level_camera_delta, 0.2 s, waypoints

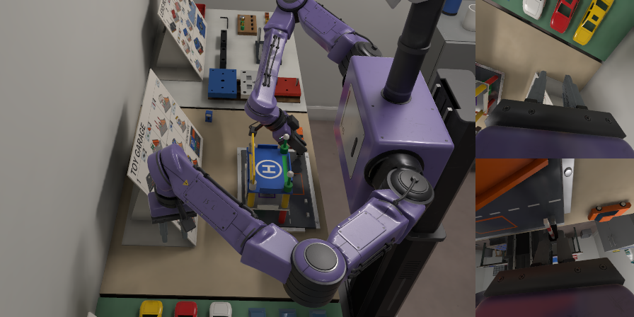R 252 1005 1103, 67 74 0, 0 0 100, 15. L -92 885 669, 0 100 0, -97 0 -26, 34. Base. Camera 1058, 4 69 72, 100 -6 0

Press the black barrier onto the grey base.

R500500501500500500486 L500500500 B500500500
